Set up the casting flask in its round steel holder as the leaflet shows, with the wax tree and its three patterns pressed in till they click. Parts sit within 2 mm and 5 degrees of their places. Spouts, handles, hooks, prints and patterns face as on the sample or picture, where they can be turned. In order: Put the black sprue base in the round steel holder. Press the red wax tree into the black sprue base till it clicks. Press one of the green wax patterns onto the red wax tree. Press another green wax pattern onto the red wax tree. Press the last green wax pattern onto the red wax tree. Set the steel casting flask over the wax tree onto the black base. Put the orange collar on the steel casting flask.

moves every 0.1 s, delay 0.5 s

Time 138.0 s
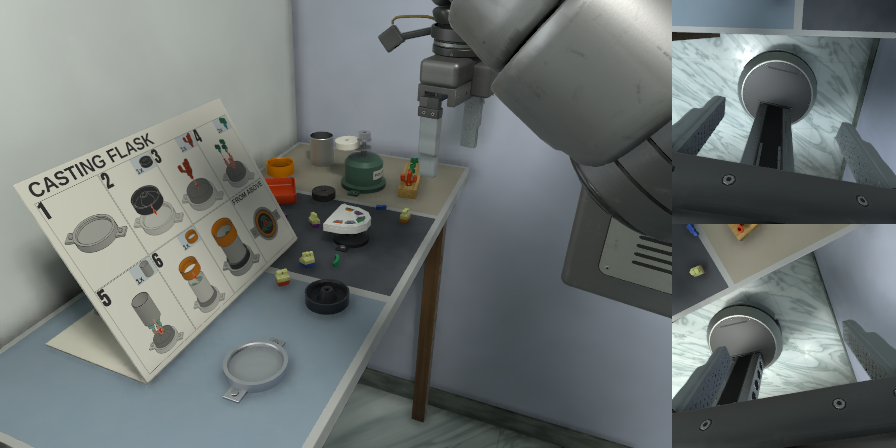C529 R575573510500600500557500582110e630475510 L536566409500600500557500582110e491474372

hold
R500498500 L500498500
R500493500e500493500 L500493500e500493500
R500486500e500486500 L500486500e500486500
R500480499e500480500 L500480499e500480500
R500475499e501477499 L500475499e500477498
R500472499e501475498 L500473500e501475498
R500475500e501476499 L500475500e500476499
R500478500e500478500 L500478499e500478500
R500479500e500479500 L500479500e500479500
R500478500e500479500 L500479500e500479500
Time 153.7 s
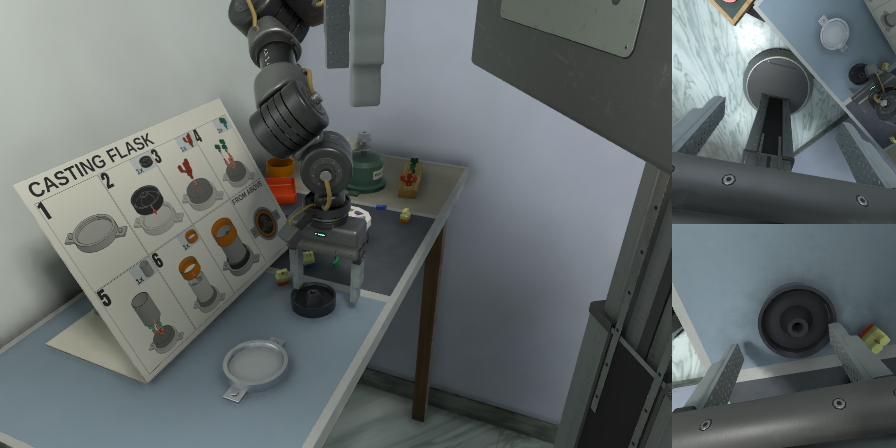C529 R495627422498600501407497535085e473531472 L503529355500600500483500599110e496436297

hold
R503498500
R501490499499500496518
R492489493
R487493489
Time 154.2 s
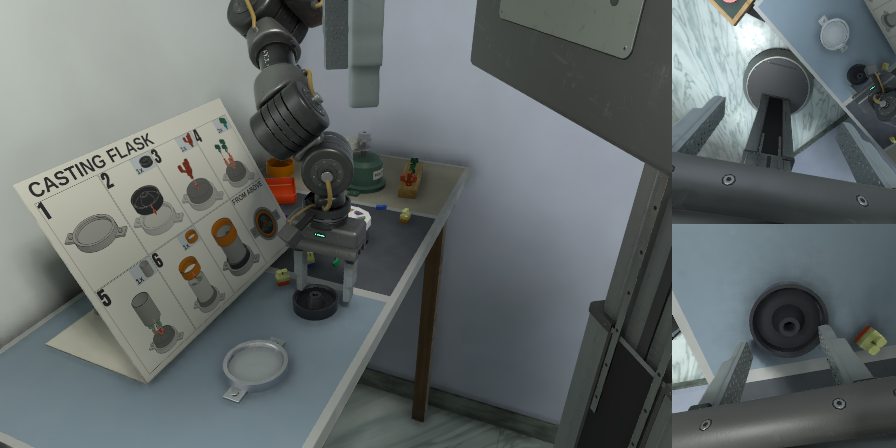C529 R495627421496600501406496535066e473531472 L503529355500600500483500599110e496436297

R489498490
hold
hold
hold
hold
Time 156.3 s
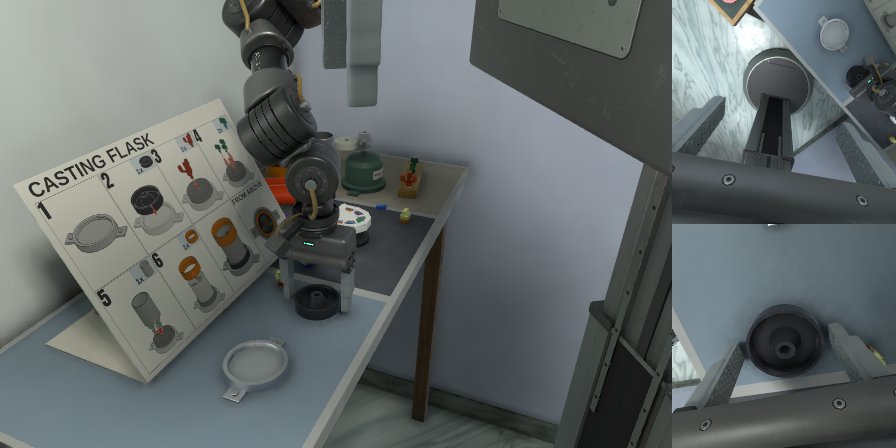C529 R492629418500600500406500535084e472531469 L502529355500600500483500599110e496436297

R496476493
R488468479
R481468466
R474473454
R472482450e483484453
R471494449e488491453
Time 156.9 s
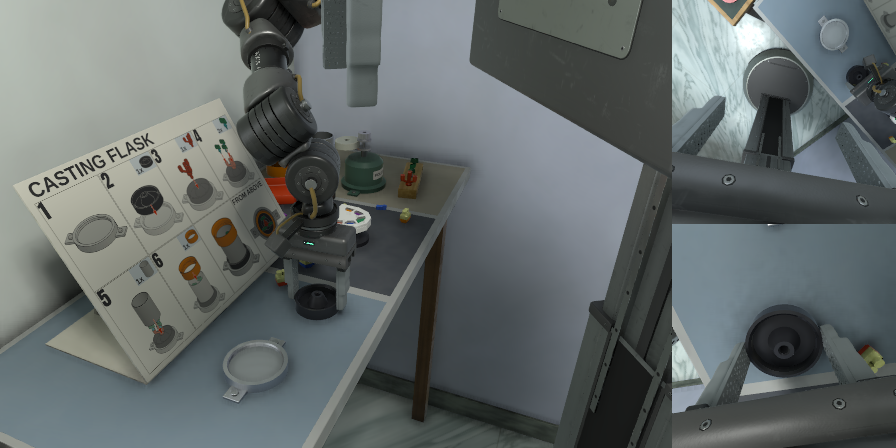C529 R492628418500600500406500535070e471530469 L502529355500600500483500599110e496436297

R472502452e493497456
R479510463
R488515477
R495512490
hold
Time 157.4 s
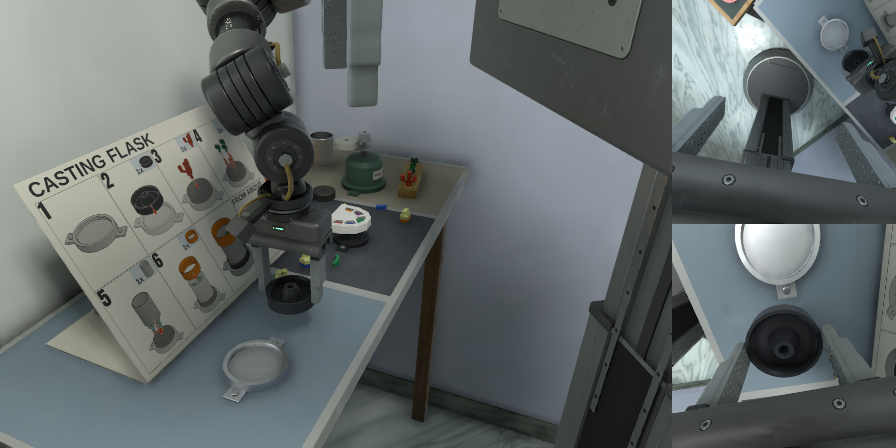C529 R482614401500600500406500535070e462521453 L502529355500600500483500599110e496436297

hold
hold
R500511500
R499520499
R500522500
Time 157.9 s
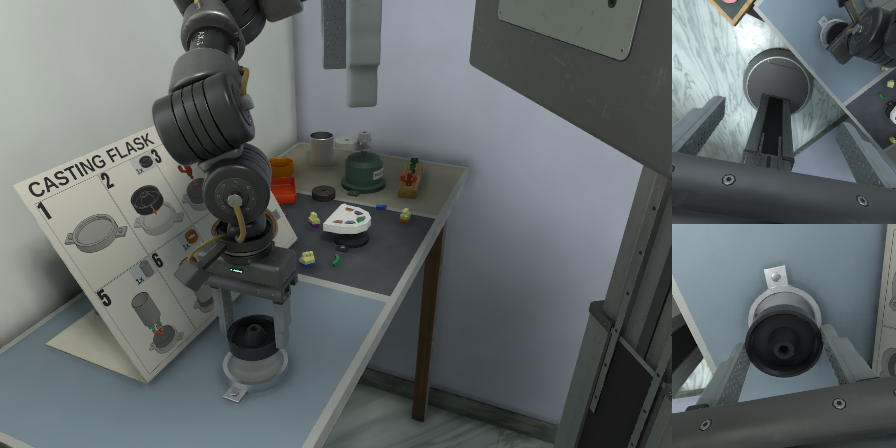C529 R473618384500600500406500535070e461523437 L502529355500600500483500599110e496436297

R499516500
R500510500
R500504500
hold
R501501500
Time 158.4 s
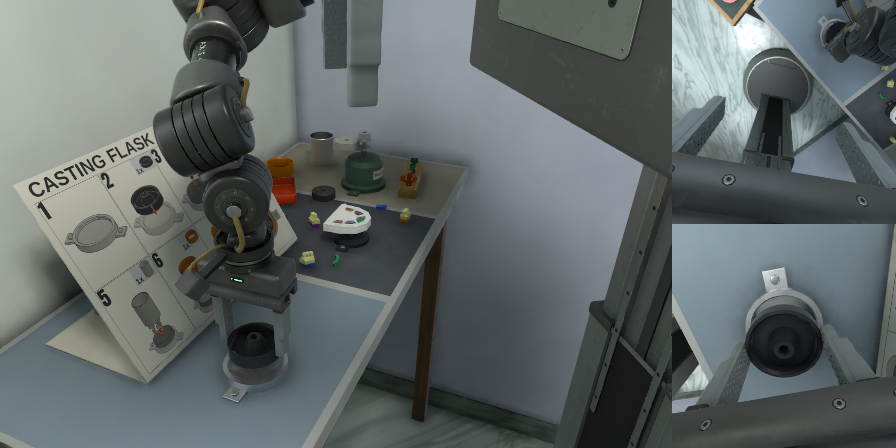C529 R473622384500600500406500535070e462526437 L502529355500600500483500599110e496437297

hold
hold
R500501500500500500511
hold
hold
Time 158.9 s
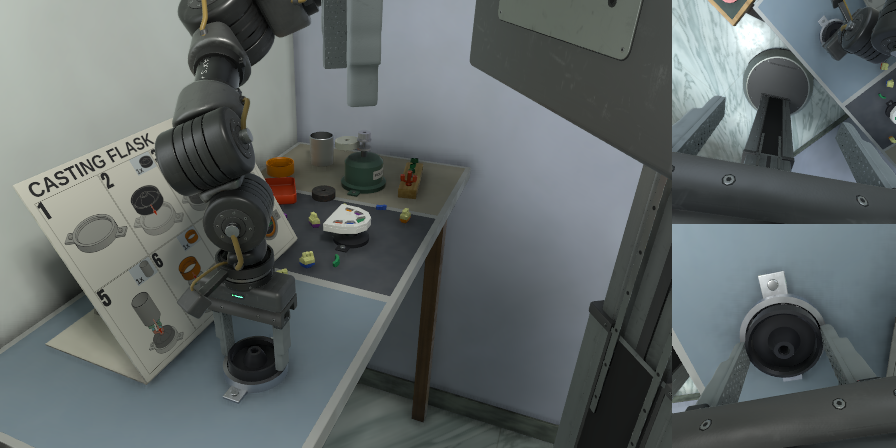C529 R472627384500600500406500535070e464529437 L502529355500600500483500599110e496436297

R500501500
R500494500
R501483500
R502473508500500500467
R506470521e493478522
R510472535e495477534
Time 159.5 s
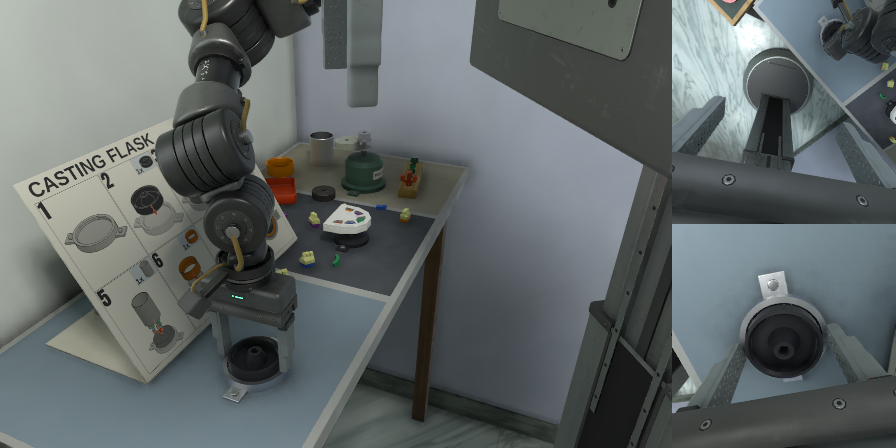C529 R473627384500600500406500535081e464529437 L502529355500600500483500599110e496437297

R514477546500499500500
R516483553
R518488555500498500500
R518490554
R520491553
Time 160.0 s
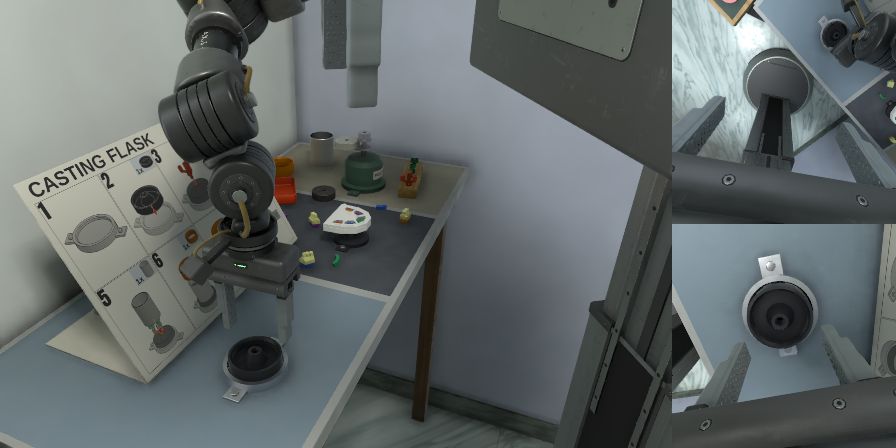C529 R474617389500600500406500535063e462523441 L502529355500600500483500599110e496436297

R521492554500499499500
R522494554500498499500e527489555
R522496554e532489553
R523496554501499500500e538491554
R524497553501499500500
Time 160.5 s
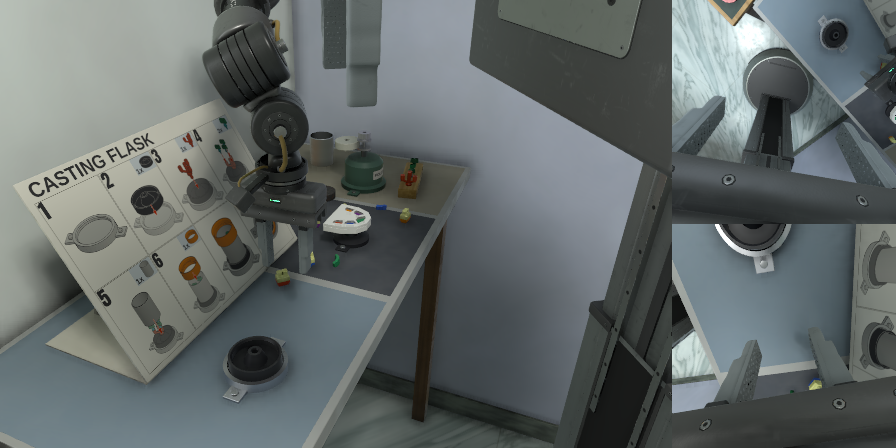C529 R482609416499600500406499533048e465516466 L502529355500600500483500599110e496436297

R525497552500498500500
R526498552
R527498552500499500500
R528499552500499500500
R528500550
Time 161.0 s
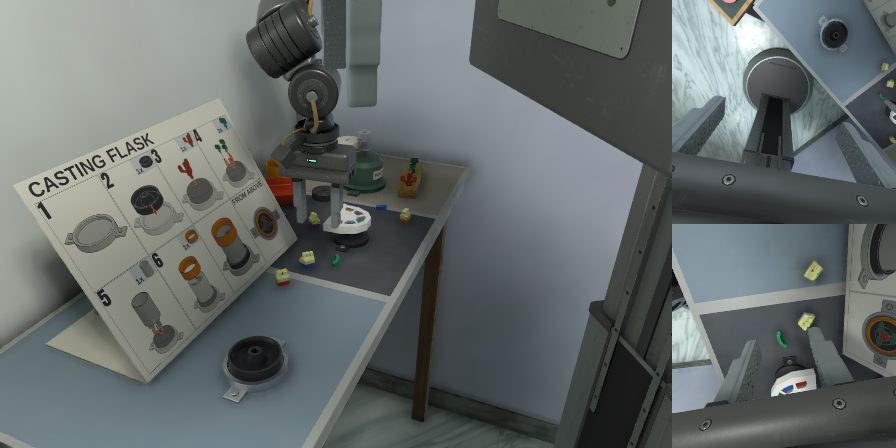C529 R493606443500600500405500531048e480512495 L502529355500600500483500599110e496436297

R528501550500498500500
R529501550
R530502549
R531503549500498500500e558476508
R531504548e552481504
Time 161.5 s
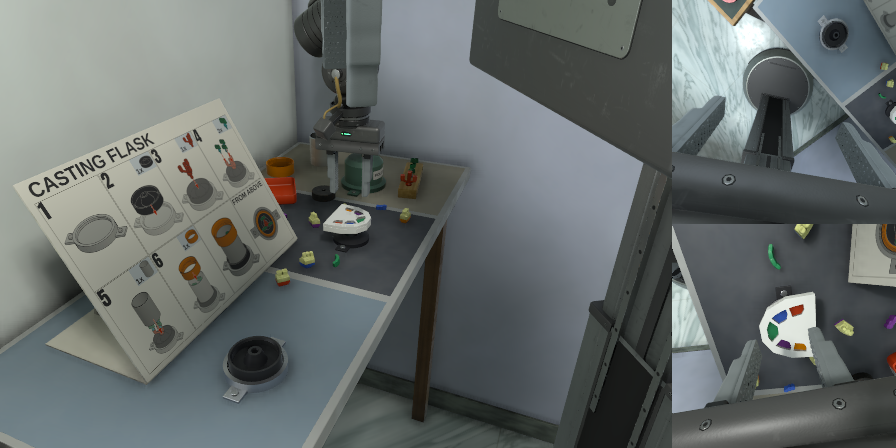C529 R507605470500600500404500529048e511505521 L502529355500600500483500599110e496436297

R532506547
R533508546500499500500
R533512545501498500500
R527514537
R518516525
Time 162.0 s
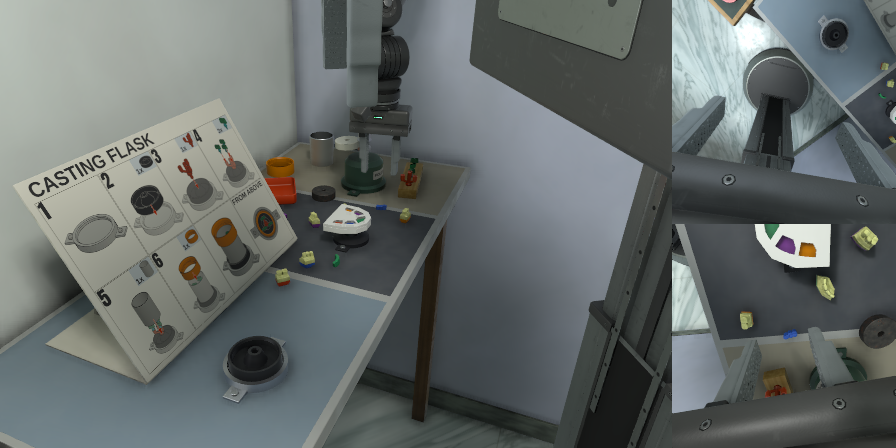C529 R522607496500600499403500526048e544492531 L502529355500600500483500599110e496436297

R510513513
hold
hold
hold
hold
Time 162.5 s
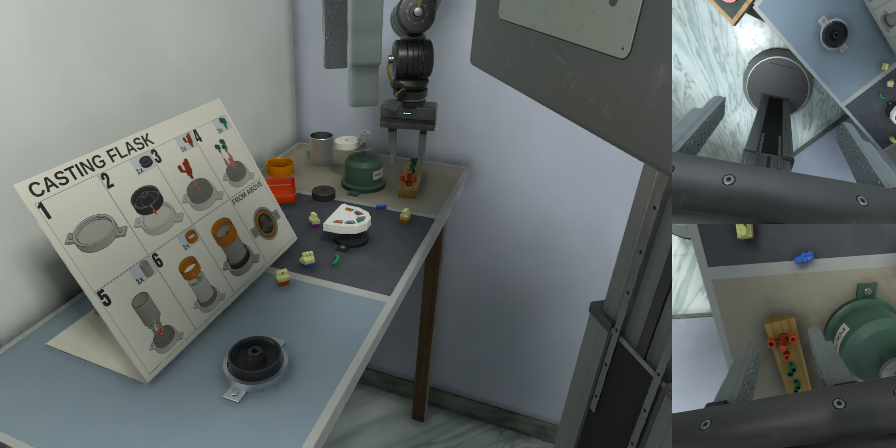C529 R537612517500600500403500524048e560485530 L502529355500600500483500599110e496436297

hold
R500508500500499500500e485504501
R500516500500498500500e475507502
R500518500e472511501
R499514500e478509500
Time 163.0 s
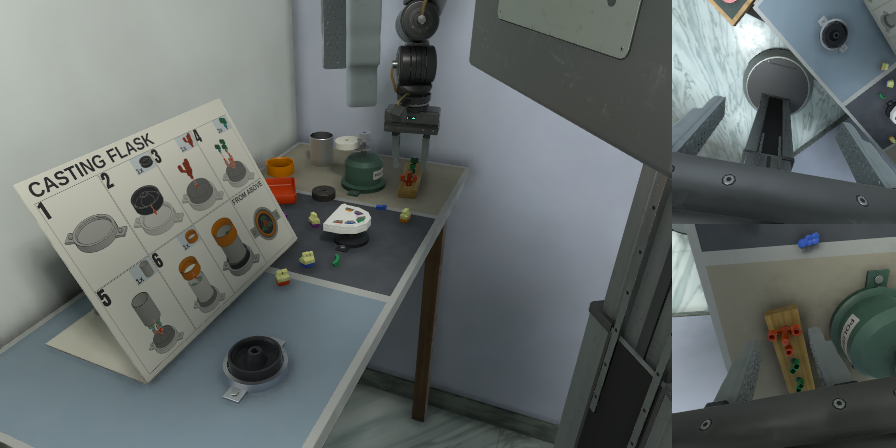C529 R538615519500600500403500524048e559487531 L502529355500600500483500599110e496436297

R500508500
hold
hold
R501499500500500500484
hold
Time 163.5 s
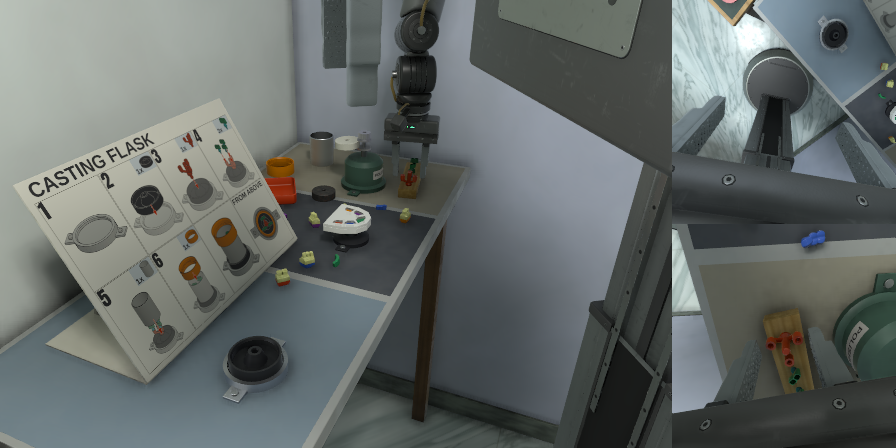C529 R539621520500600500403500523048e551489531 L502529355500600500483500599110e496436297

hold
hold
hold
R500500499500500501494
hold
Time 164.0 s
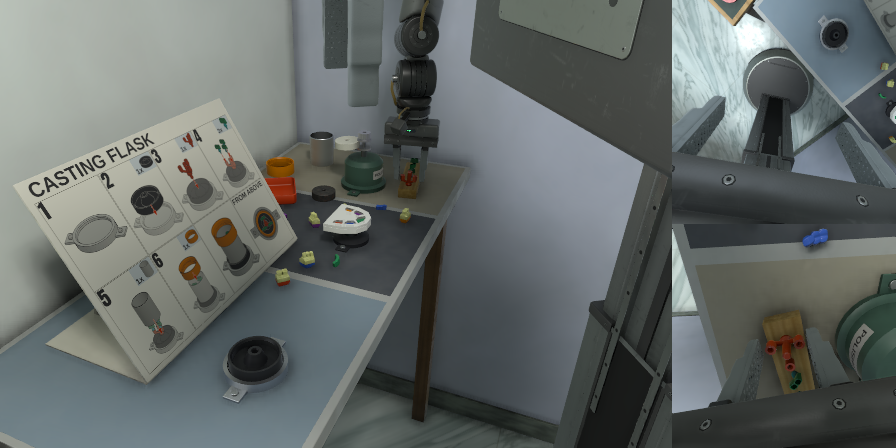C529 R539622520500600500403500523037e548491531 L502529355500600500483500599110e496436297

hold
hold
R500492500
R499483498e510487499
R493476490500501500500
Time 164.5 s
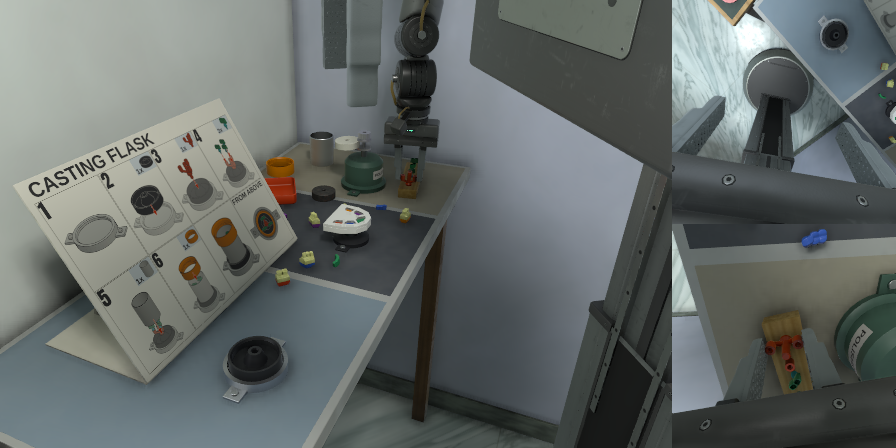C529 R539622519500600500403500523035e548490531 L502529355500600500483500599110e496436297

R485473479500503500500
R474476466500506500500
R469482458500507499500
R466488453500508499500
R466490451500508500500
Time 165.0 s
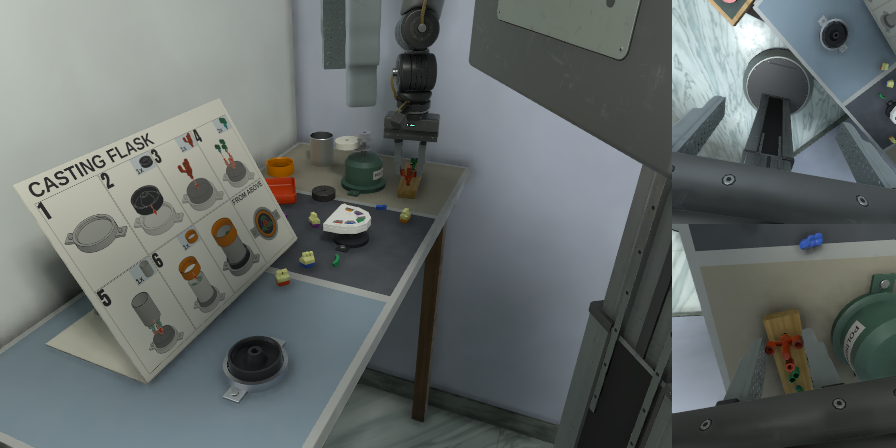C529 R538618519500600500403500523035e550488531 L502529355500600500483500599110e496437297

R467492451499508500500
R468493450499508500500
R469495449500508500500
R470496449500508500500
R469497449500509500500e435531476
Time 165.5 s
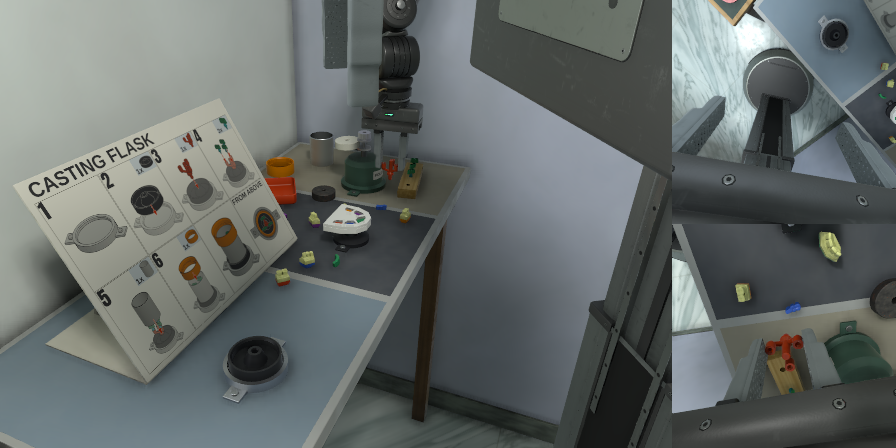C529 R525608500500600500406500534035e549487531 L502529355500600500483500599110e496437297

R471497449500509499500e431527469
R471497449501508500500e428523461
R473498447500508500500e432520455
R474499446500509500500e435515449
R475500446500509500500e438507444
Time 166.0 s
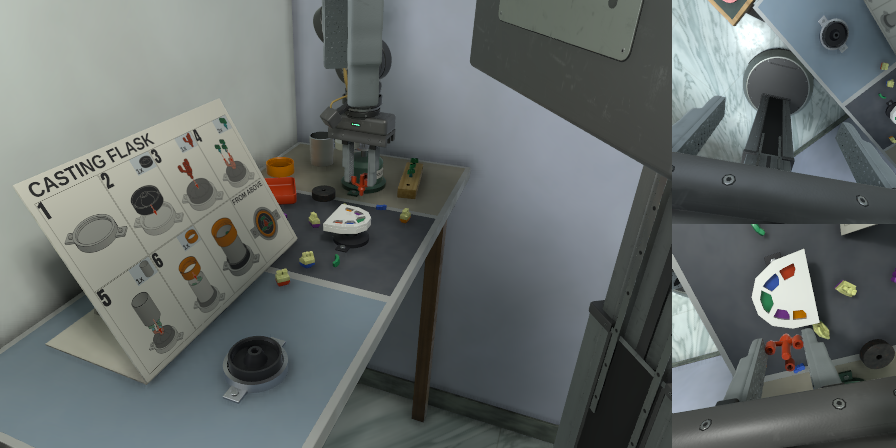C529 R509604474500600499411500546035e526501527 L502529355500600500483500599110e496437297

R476500445500509500500e441499439
R476501446500508500500e450497439
R477502445500508499500e459498440
R478502445500508500500e464494439
R479503445500509500500e471496441
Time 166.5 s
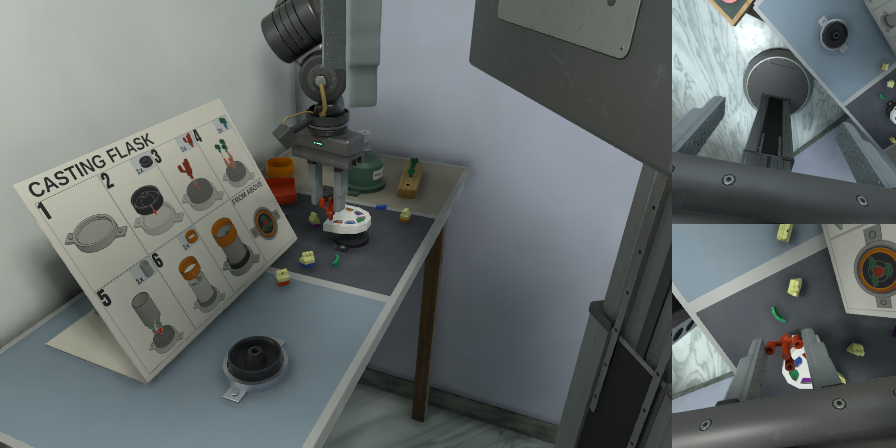C529 R495604448500600500419500559035e492512507 L502529355500600500483500599110e496436297

R480504445500508500500e478499443
R481506445499508500500e485503446
R481508445499508501500
R483511446500508501500
R484513449500507500500
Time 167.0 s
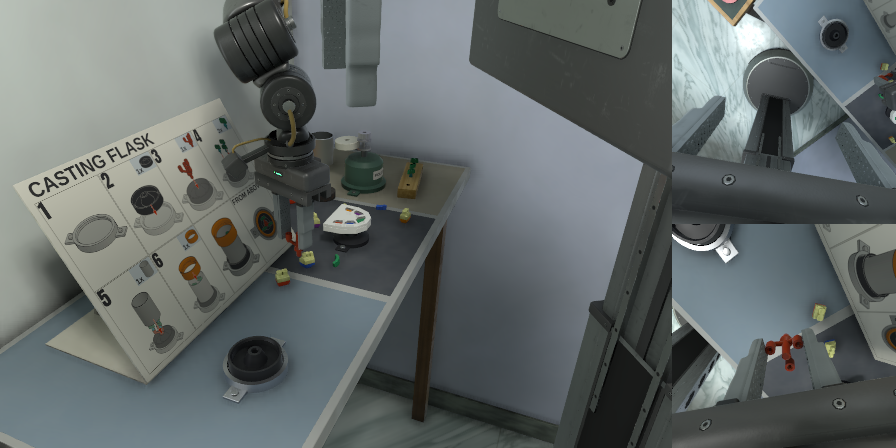C529 R483604420500600500428500570035e467511475 L502529355500600500483500599110e496436297

R489516462499505500500
R493516476499503500500
R497510490
hold
hold
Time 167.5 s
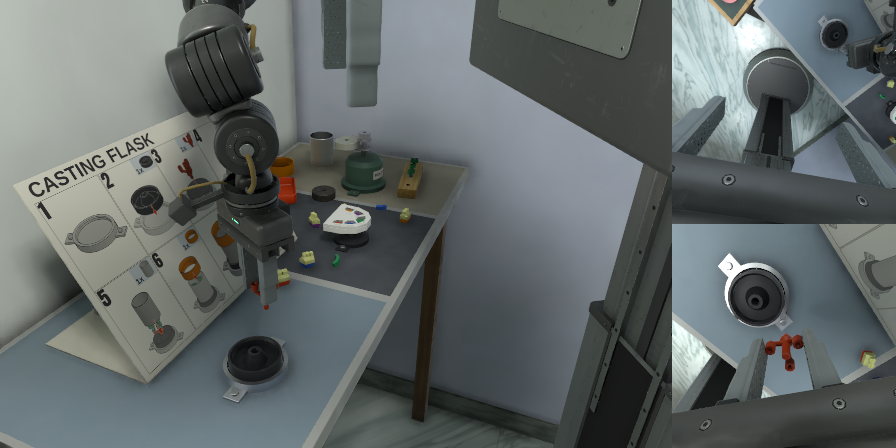C529 R474609392500600501439499579035e459513447 L502529355500600500483500599110e496436297

hold
R500506500500502500500
R500511500
R501513501500502500500
R501511501
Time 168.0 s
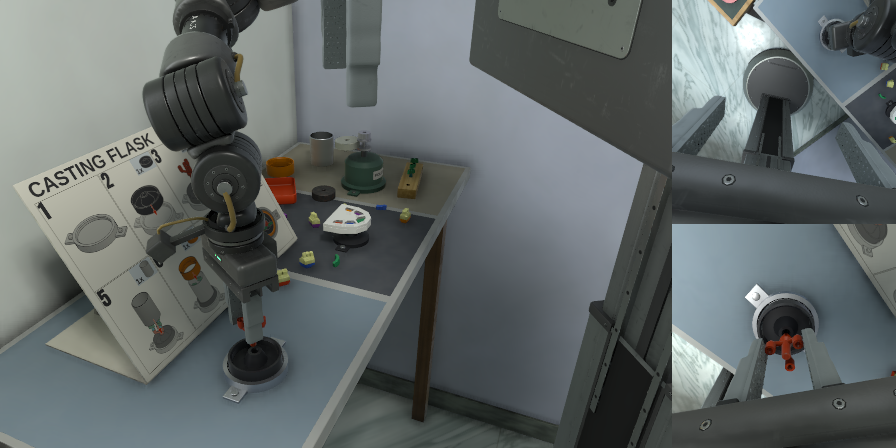C529 R471614383500600500442500582036e460518436 L502529355500600500483500599110e496436297

R500508501
hold
R500502500
hold
hold
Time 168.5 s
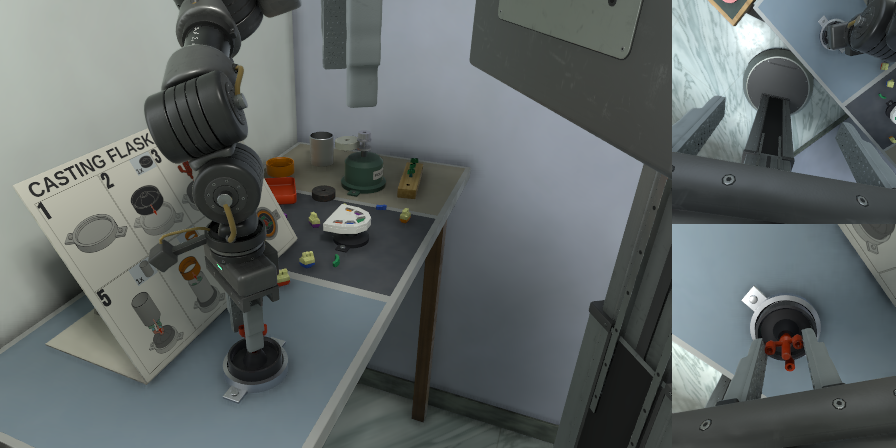C529 R471618383500600500444500583036e461521436 L502529355500600500483500599110e496436297

R500504500
R500507500
R500509501
R501510501
R501511501
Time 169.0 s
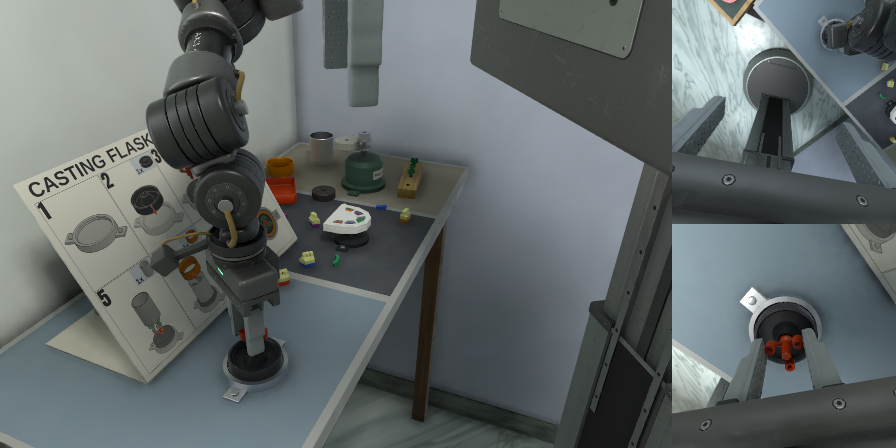C529 R471619383500600500444500583036e461522436 L502529355500600500483500599110e496436297

hold
R501512501
hold
hold
R501507501
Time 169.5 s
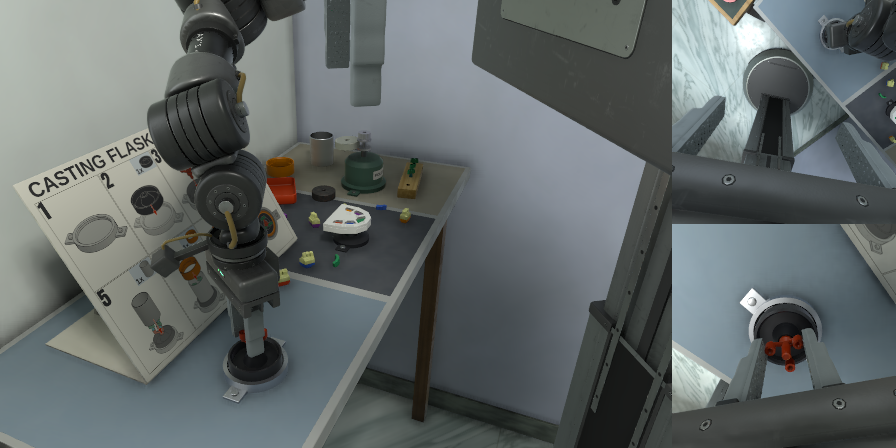C529 R471619383499600500444500583036e461522436 L503529355500600500483500599110e496436297

R501504501
R501502501
R501500501500500500510
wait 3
R500498500e498494498
R500489500e497490498
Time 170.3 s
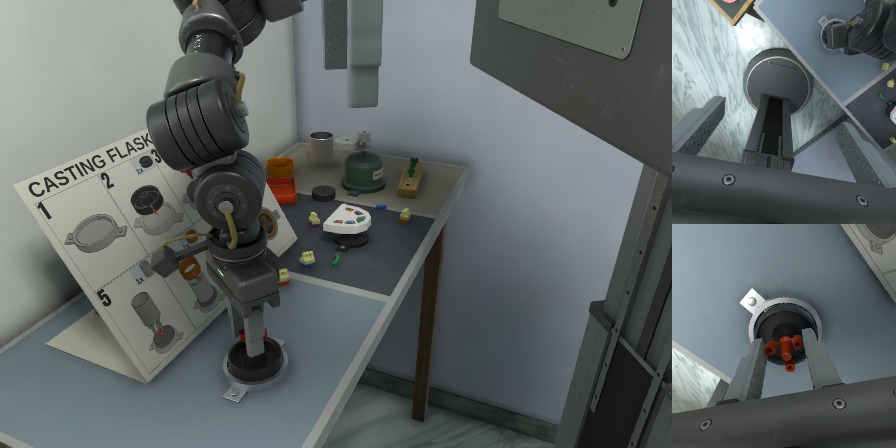C529 R471619383500600500444500583036e461522436 L502529355500600500483500599110e496436297

R500478502500500500472e495484503
R504474515
R509476531
R514480545
R516485553
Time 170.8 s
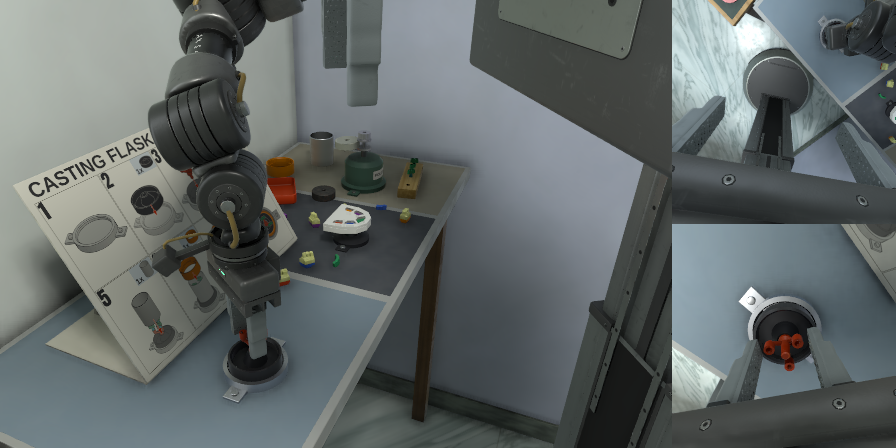C529 R471619383500600500444500583046e461522436 L502529355500600500483500599110e496436297

R518489556
R519491556501501499500e512491554
R520493555e515489553
R520494555
R521495556
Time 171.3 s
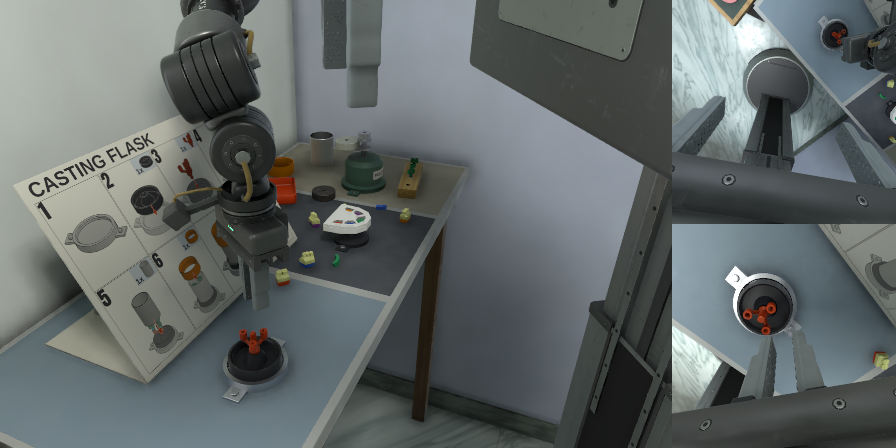C529 R474608394499600500444500583018e460514447 L502529355500600500483500599110e496436297

R522496555
R523497556500501500500
R523498555
R524498554
R525499553
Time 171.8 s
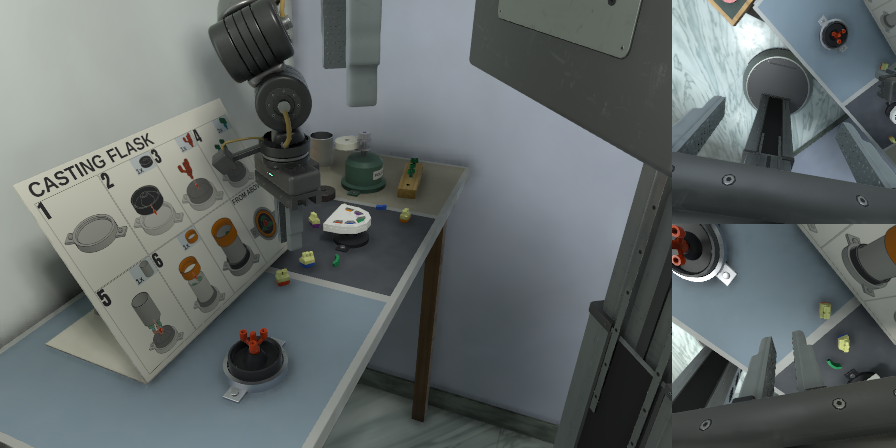C529 R483603422500600500445500584018e467510475 L502529355500600500483500599110e496436297

R526499553
R526500554500501500500
R526501553
R527502552
R528502551
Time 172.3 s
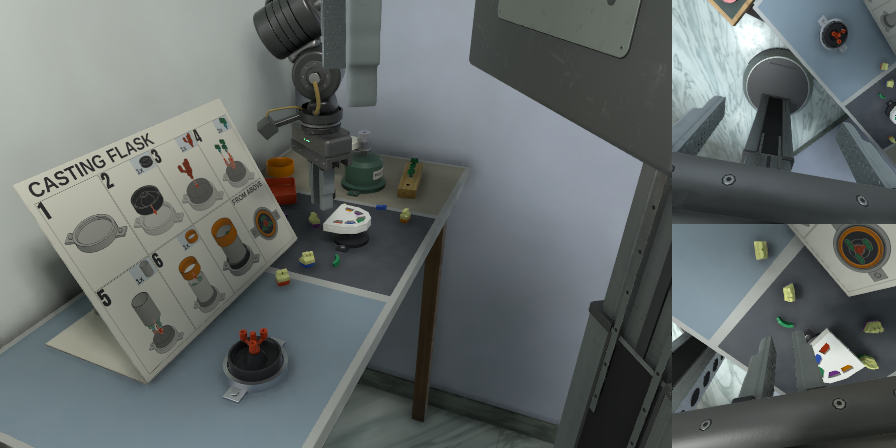C529 R495602450500600500446500584018e489507506 L502529355500600500483500599110e496436297

R529502552e570479514
R530503551e565482508 Le501501499
R530505551500501500500e559483503
R530506550e550484499
R531508550e542487497
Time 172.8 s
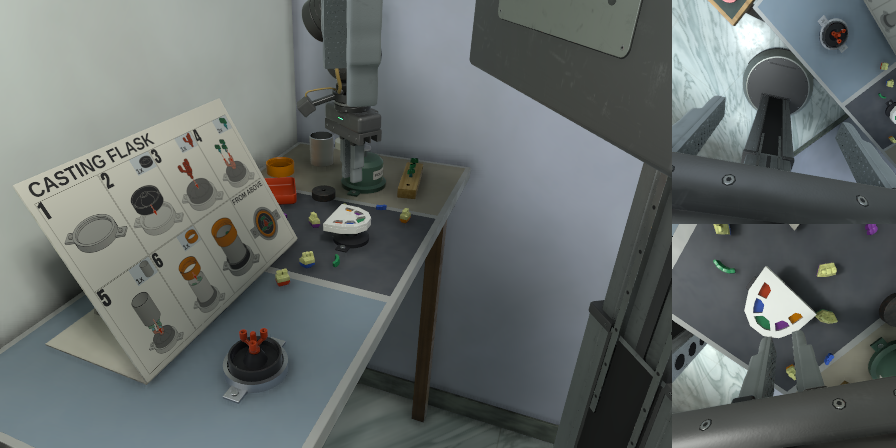C529 R508602478500600500447500585018e525499527 L502529355500600500483500599110e496436297

R532510548501500500500e534491496
R532512548e526494496
R531517546e518500497
R529521542500501500500e507504499
R521523530e498509501
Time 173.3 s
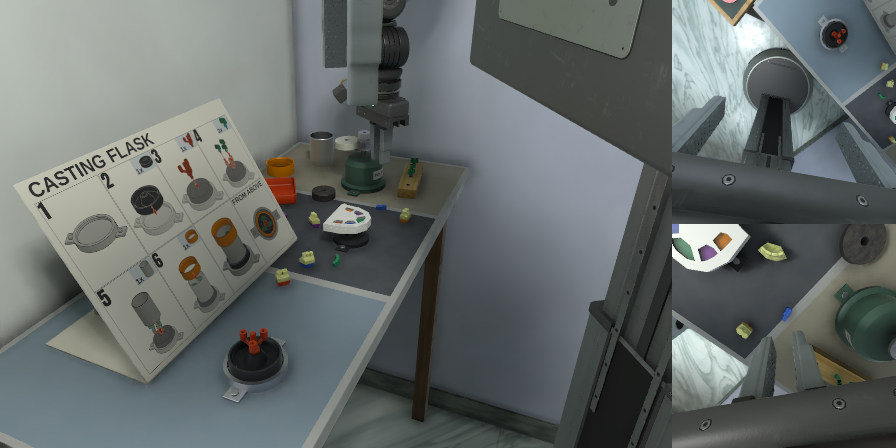C529 R523604504500600499448501585018e556489531 L502528355500600500483500599110e496436297

R512522518
R504514507
hold
hold
hold
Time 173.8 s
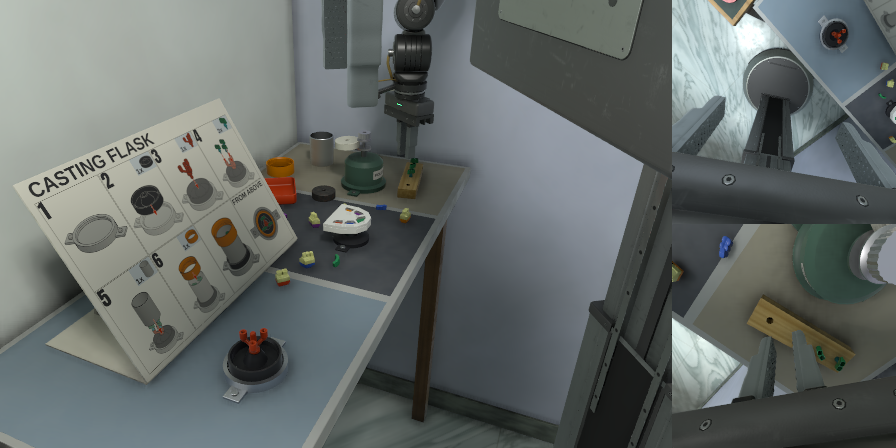C529 R538612528500600500448500585018e568487529 L502529355500600500483500599110e496437297

hold
hold
R499507500500499500500
R499513501e478504504
R498513503501499500500e456499504 Le501500500
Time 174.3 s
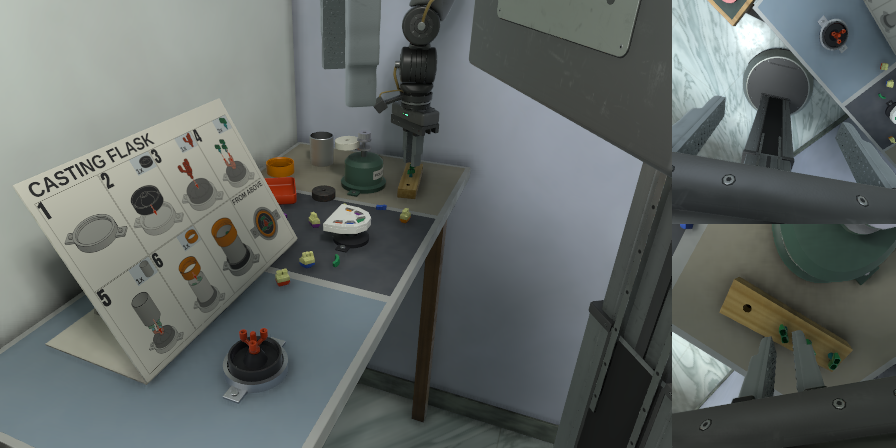C529 R541618533500600500448500586018e566490530 L502529355500600500483500599110e496436297

R500512500e448499503
R501509497500499500500e464502501 Le500499501
hold
hold
R501499499500500500489
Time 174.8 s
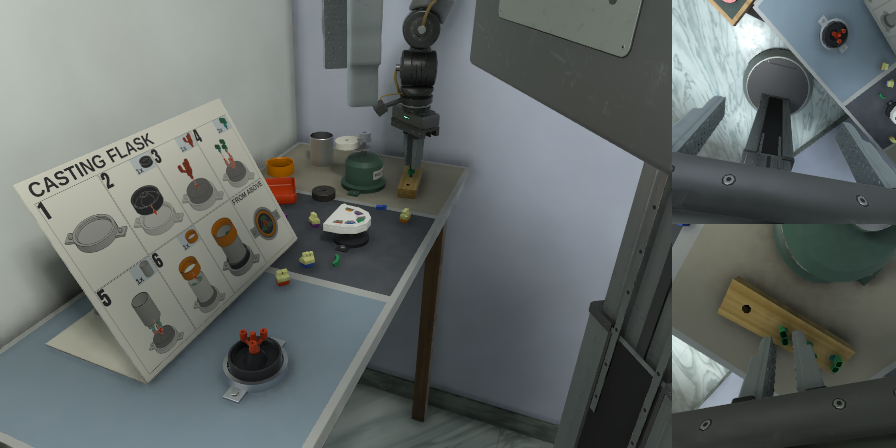C529 R542620533500600500448500585018e562492530 L502529355500600500483500599110e496436297

hold
hold
hold
R500500500500500500497
hold
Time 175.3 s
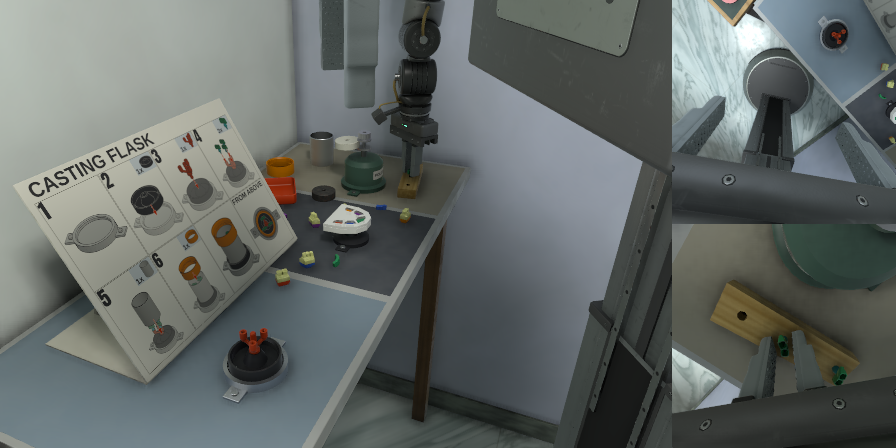C529 R541624533500600500447500585018e548491531 L502529355500600500483500599110e496436297

hold
hold
R499490499
R497480497e514483499
R490473486500499500500e512477499
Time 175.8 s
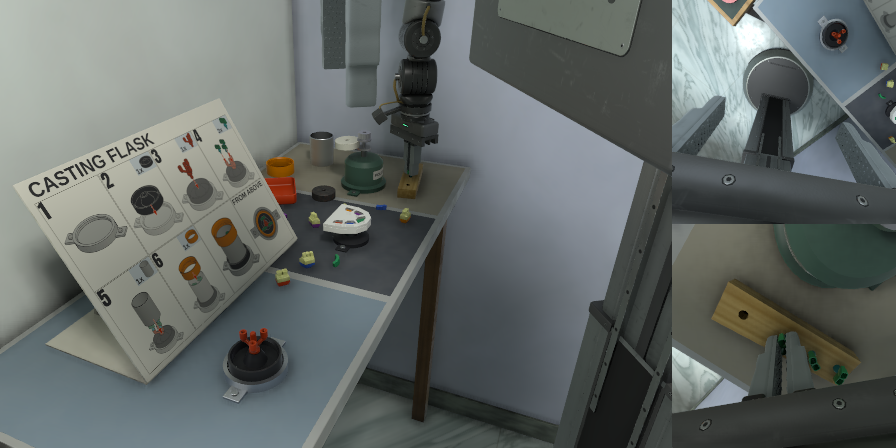C529 R541624532500600500447500585007e548491531 L502529355500600500483500599110e496436297

R482472472500497500500e506480498
R474475460500495500500
R471479454500494500500
R468484452500494500500
R468488450499494500500
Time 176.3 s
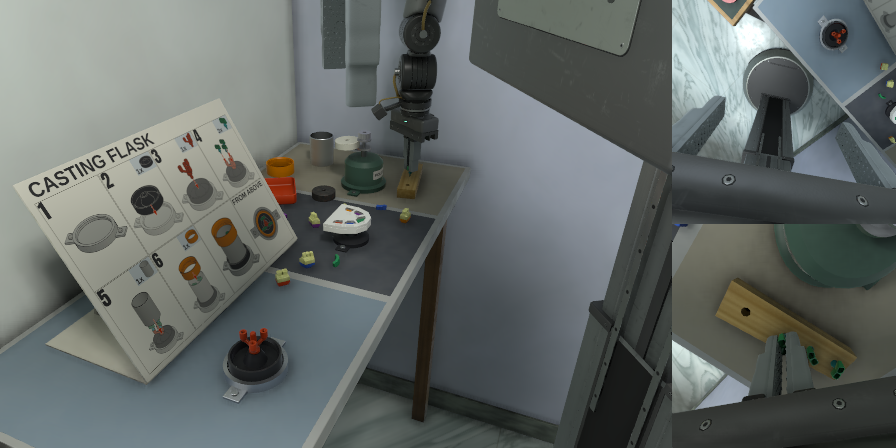C529 R541620532500600500447500585006e551488531 L502529355500600500483500599110e496436297

R469491450499494500500
R471492450500494500500
R471493449500494500500
R471493447500494500500
R472494447500494500500
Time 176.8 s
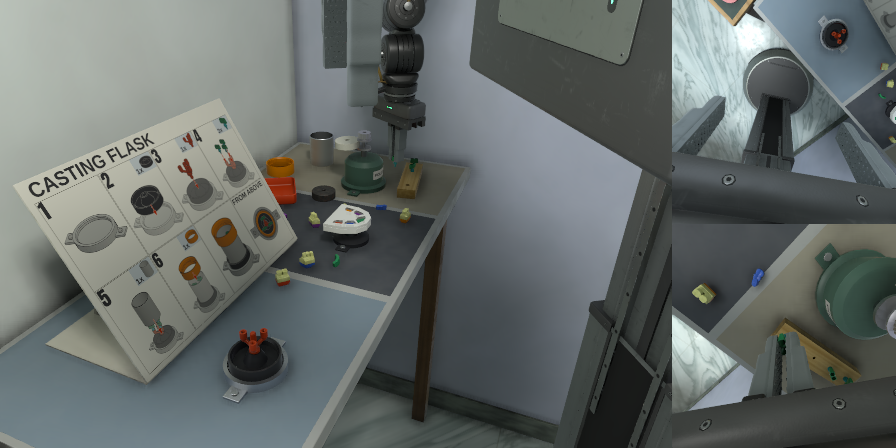C529 R529608513500600501440499580006e552483531 L502529355500600500483500599110e497437297

R473495448500494500500e443533484
R474496448500494500500
R473496447500494500500
R476498446500494499500e431527461
R475498445500494500500e429518453
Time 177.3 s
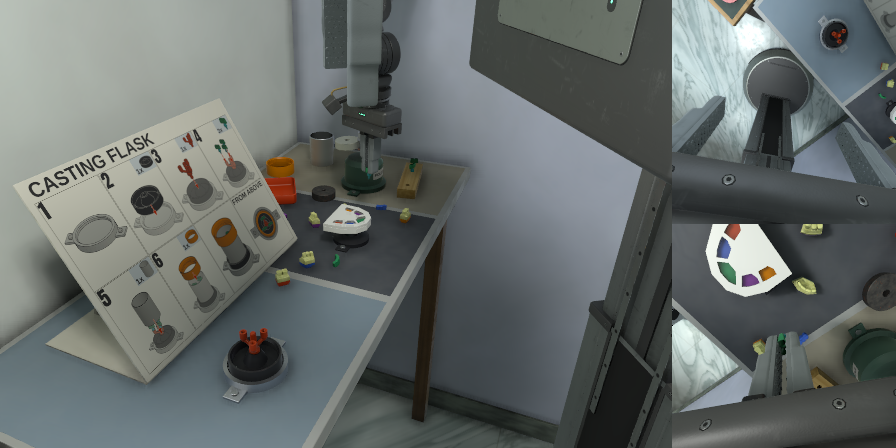C529 R514604487500600500432500573006e536494530 L502529355500600500483500599110e497437297

R476498444500494500500e429507446
R478499445500494500500e432495439
R478499445500494500500e438488434
R479500446500494500500e449490434
R479501445500494499500
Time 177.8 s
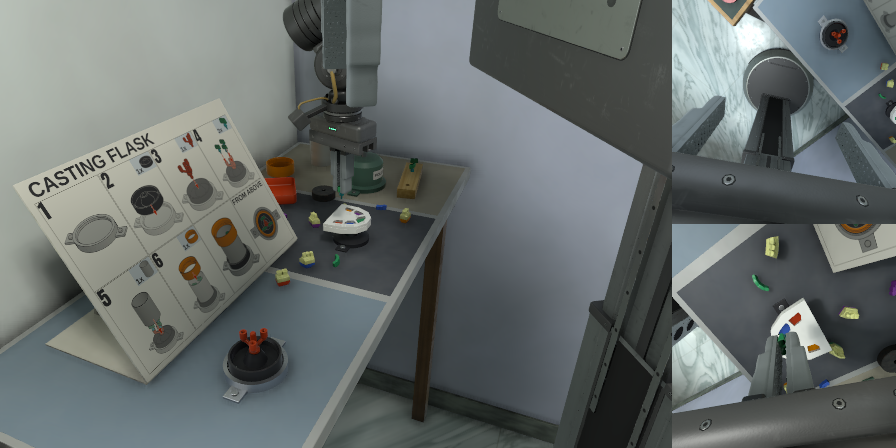C529 R501602460500600500424500565006e504510517 L502529355500600500483500599110e496436297

R480501444500494499500
R481502443500494500500e473496439
R482503444500494500500e478493438
R482505444500494500500e484496441
R483507444499494500500e490501446
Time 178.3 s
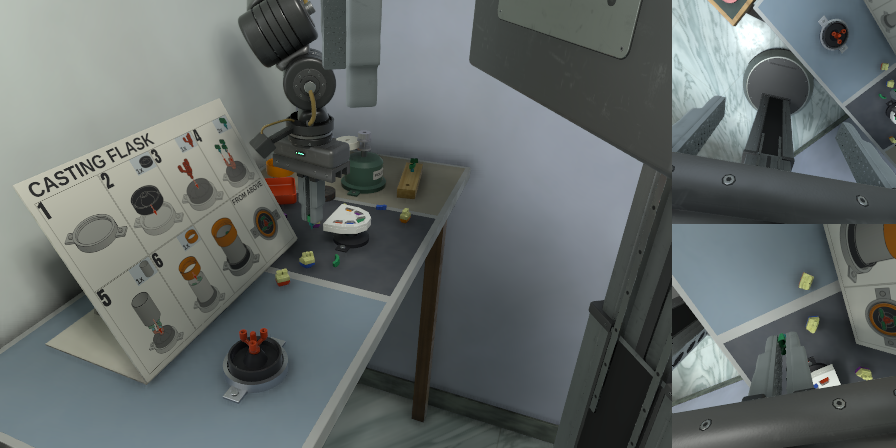C529 R489602432499600500418500557006e472509485 L502529355500600500483500599110e496436297

R484509445499494501500e494505449
R486512449499494501500
R490514461500496500500
R494515476500498500500
R497510490
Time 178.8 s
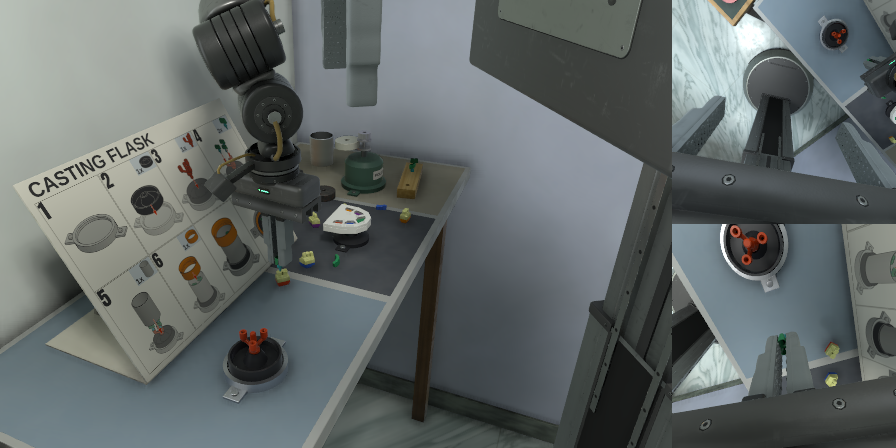C529 R479603403500600501412500548006e459508454 L502529355500600500483500599110e496436297

hold
hold
hold
R500504500500499500500
R500509499
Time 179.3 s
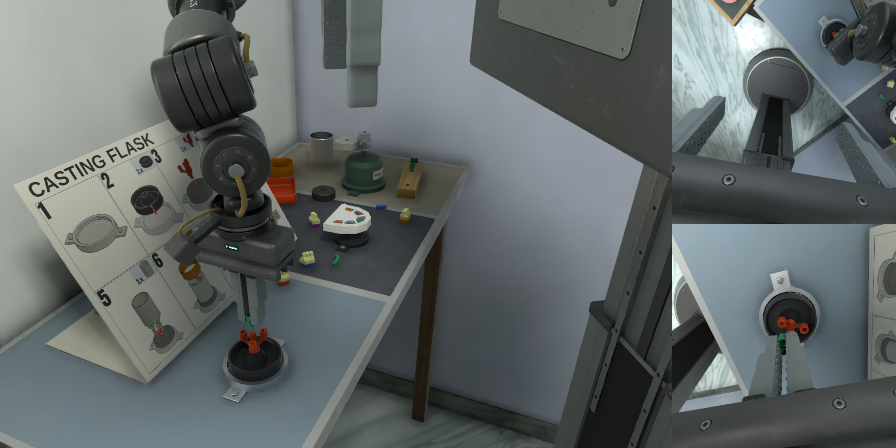C529 R473609381500600500409500541006e459512433 L502529355500600500483500599110e496436297

R501510500500499500500
R500508500
R500506500
R500504500
hold
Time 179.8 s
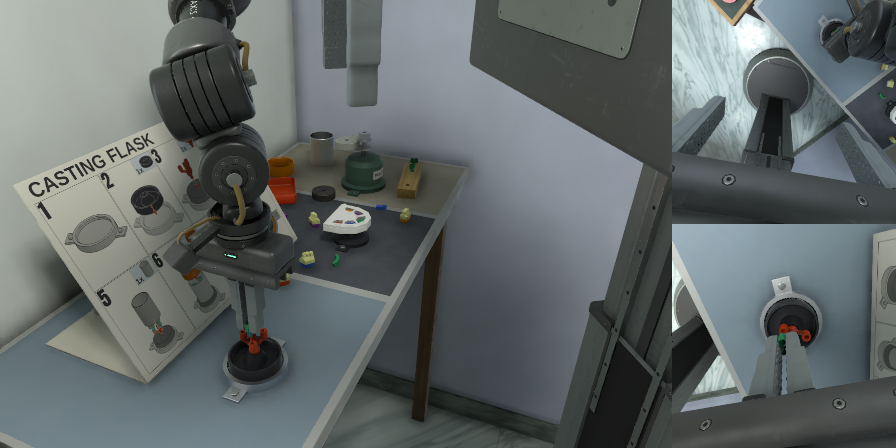C529 R473611380500600500408500540006e459513432 L502529355500600500483500599110e496436297

hold
hold
R500503500
R500505500
R500506500
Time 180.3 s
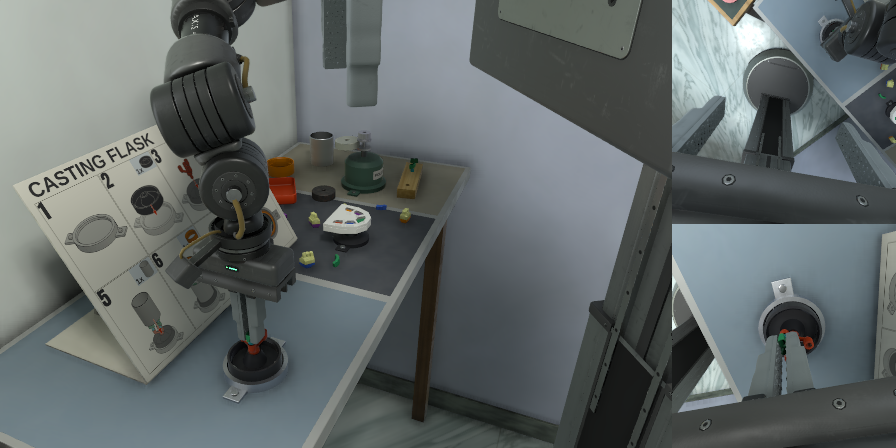C529 R473615380500600500408500539006e460516432 L502529355500600500483500599110e496436297

R500507500
hold
hold
hold
R501503501
R501500501500500500506
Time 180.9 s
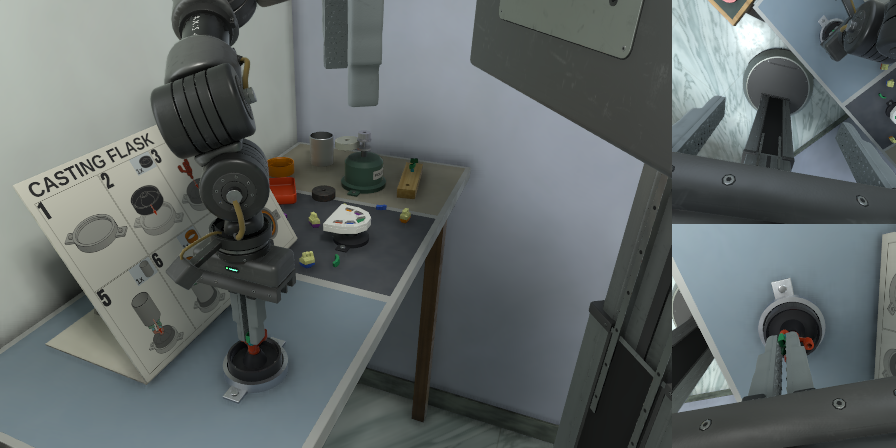C529 R473615380500600500408500539006e460516432 L502529355500600500483500599110e496436297

hold
hold
R500499500
R500497500
R500489500
